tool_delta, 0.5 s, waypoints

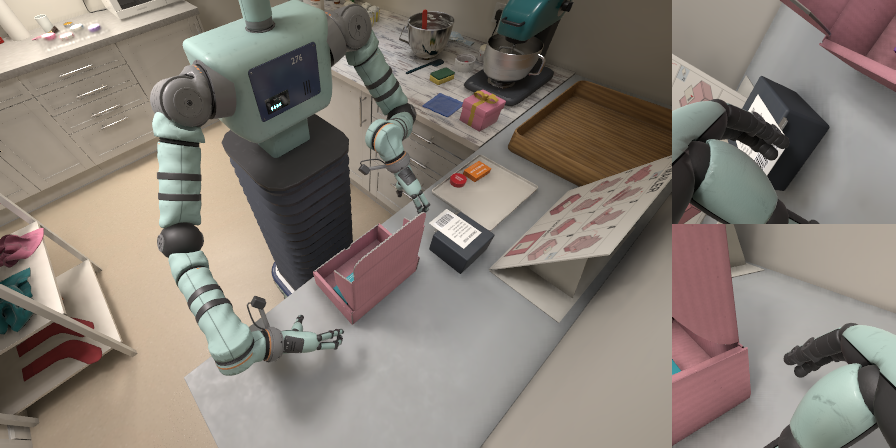R -86 702 244, 30 73 62, 92 -3 -40, 81, tips 13 -10 103, 18 89 104, 3 89 105. L 160 665 570, 16 98 12, -61 0 80, 70, tips 13 2 105, 18 -80 106, 4 -80 106. Base. Camera 1676, -6 79 60, 100 7 0

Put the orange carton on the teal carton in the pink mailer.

R501500500500500500500t500501500i500499500m500500500 L337493524500511502499t500500500i500500500m500500500 B500500500
